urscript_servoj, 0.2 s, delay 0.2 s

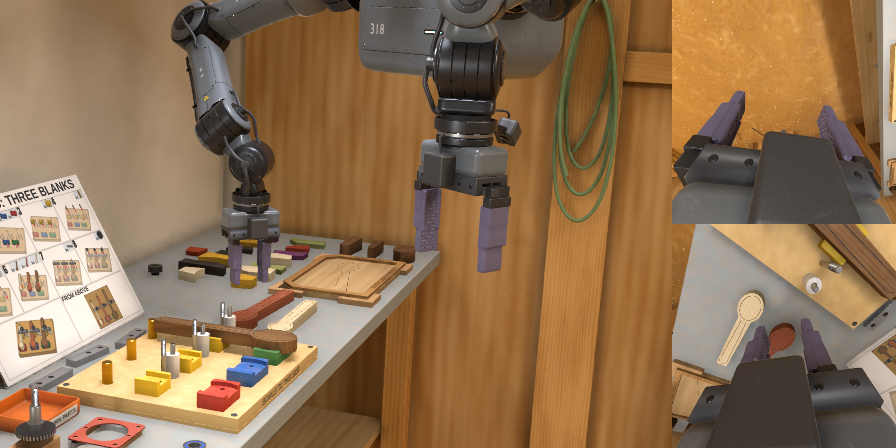R joints 47 68 -104 127 -48 -44 54, 189 -286 983, 1 0 -100, 98 -18 1, 42. L joints -35 111 16 133 -63 -1 142, 317 378 1194, 0 0 -100, 0 -100 0, 94. Torso joints 757. Base. Camera 1069 1159 1456, -58 -78 -22, -81 59 4
servoj([0.8117, 1.1828, -1.8229, 2.2156, -0.8431, -0.7637, 0.9470]) # right
rq_move(140) # right
servoj([-0.6078, 1.9353, 0.2782, 2.3179, -1.1063, -0.0147, 2.4746]) # left
rq_move(0) # left
set_torso([0.757])
set_base([0.000, 0.000, 0.0000])

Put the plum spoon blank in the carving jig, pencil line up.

servoj([0.7030, 1.3468, -1.8474, 2.2232, -0.5936, -0.7440, 0.9769]) # right
servoj([-0.6089, 1.9367, 0.2788, 2.3183, -1.1061, -0.0154, 2.4760]) # left
set_base([0.000, 0.000, -0.0002])
